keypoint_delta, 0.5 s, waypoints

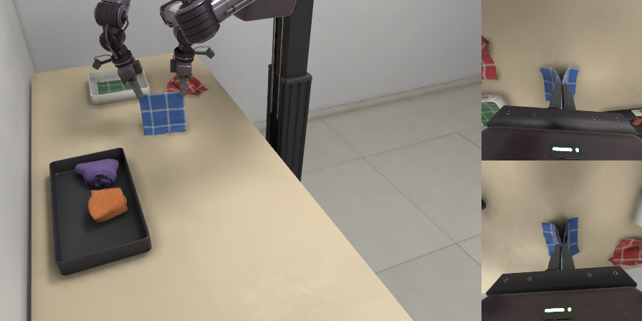R -350 672 1290, 26 97 5, -18 0 98, 3. L -203 673 1309, -12 99 -2, 14 0 -99, 2. Base. Camera 803, 0 60 80, 100 0 0

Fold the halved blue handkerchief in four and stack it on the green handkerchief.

R478470514497499481506500491 L479470480496500507503500499 B500500500
